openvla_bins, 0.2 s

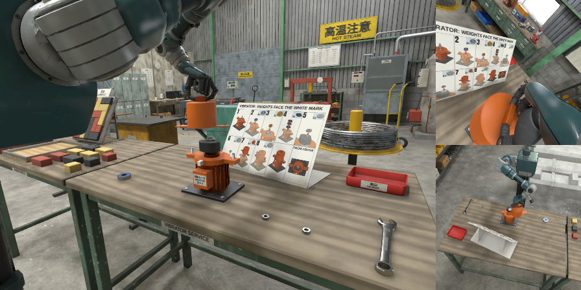R -58 -150 843, 3 97 23, 98 2 -21, 22, tips 17 21 107, 17 71 108, 6 45 63, -10 42 56, -22 42 51. Base. Camera 1190, -4 -97 -23

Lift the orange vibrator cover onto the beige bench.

123 132 145 127 103 120 18 128 128 128 128 128 128 128 128 128 128 128 128 128 128 128 128 128 128
